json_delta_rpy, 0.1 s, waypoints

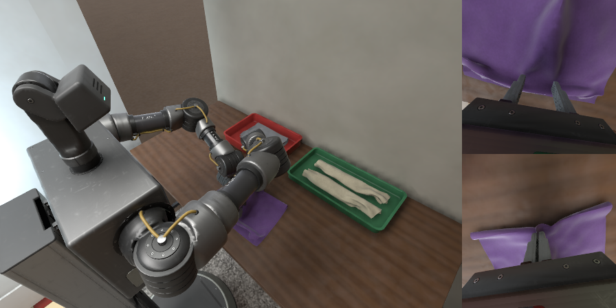R 563 -19 865, 0 0 -100, 5 -100 0, 2. L 405 -25 862, 1 0 -100, 4 -100 0, 54. Base. Camera 54 -508 1755, 45 58 -68, 73 -67 -9

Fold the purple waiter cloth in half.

{"right": {"position": {"x": 0.1, "y": 0.8, "z": -1.0}, "rotation": {"roll": 0.3, "pitch": -0.1, "yaw": -0.1}, "grip": 0.00}, "left": {"position": {"x": 0.9, "y": 0.2, "z": -18.6}, "rotation": {"roll": 0.2, "pitch": -0.1, "yaw": 0.4}}}
